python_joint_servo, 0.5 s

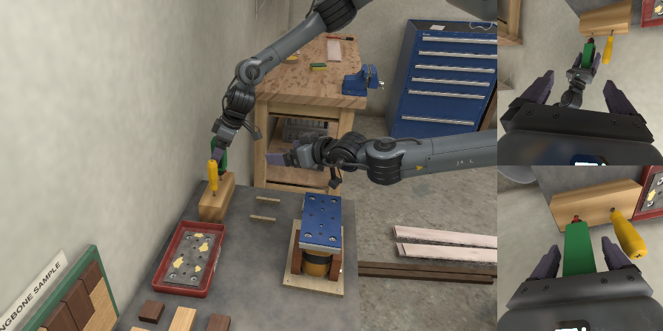R joints 54 5 -87 34 -36 -25 105, 628 -107 988, 37 0 -93, 1 100 0, 78. L joints -24 -7 -7 100 -29 -18 -16, 413 10 1091, 71 -57 -41, 62 78 0, 94. Torso joints 758. Base. Camera 372 806 1564, 14 -83 -55, -99 -17 0
right.servo_j([0.940, 0.091, -1.519, 0.587, -0.635, -0.444, 1.826])
right.gripper.move(0.078)
left.servo_j([-0.414, -0.123, -0.114, 1.742, -0.501, -0.308, -0.271])
left.gripper.move(0.094)
torso.move(0.758)
base.move(0.000, 0.000, 0.000)

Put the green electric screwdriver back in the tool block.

right.servo_j([1.006, 0.352, -1.467, 1.174, -0.897, -0.663, 2.117])
right.gripper.move(0.094)
left.servo_j([-0.415, -0.123, -0.114, 1.746, -0.501, -0.311, -0.270])
torso.move(0.757)
